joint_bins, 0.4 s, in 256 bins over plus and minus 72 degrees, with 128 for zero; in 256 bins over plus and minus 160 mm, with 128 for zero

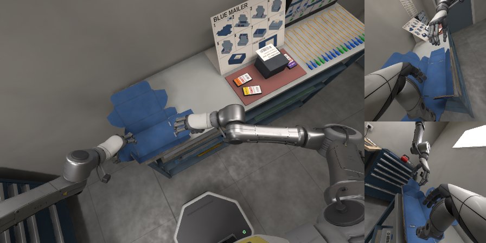R joints 18 50 -46 122 52 -29 -6, 530 -103 988, 22 39 -89, 43 79 45, 59, tips 13 14 134, 25 88 135, 7 88 135, -11 89 131. L joints 86 60 -127 109 0 -5 86, 570 163 1003, 0 0 -100, -52 86 0, 85, tips 11 -2 134, 25 -103 136, 7 -102 135, -10 -44 71. Torso joints 890. Base. Camera 278 -17 1786, 35 -11 -93, -46 -88 -7

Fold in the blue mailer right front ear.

105 125 131 122 122 160 118 144 128 128 128 128 128 128 128 128 128 128 128 128 122 110 135 140 138 85 145 218 128 128 128 128 128 128 128 128 128 128 128 128 128 128 128 128
